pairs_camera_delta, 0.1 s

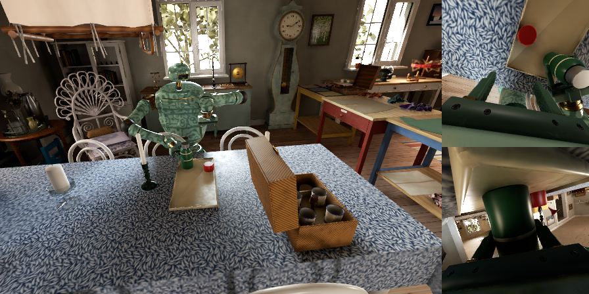R -202 66 1265, 68 49 -54, 72 -32 61, 69. L -76 -72 1262, 2 90 44, -98 10 -15, 75. Base. Camera 683, -3 -90 -44

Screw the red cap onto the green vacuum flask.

R: position x=+0 y=-1 z=+0 rotation rx=-0.1 ry=+0.0 rz=-0.1 grip=-10 | L: position x=+3 y=+36 z=-22 rotation rx=-0.6 ry=-3.9 rz=-2.2 | base forward=+0 left=+0 turn_left=+0.0
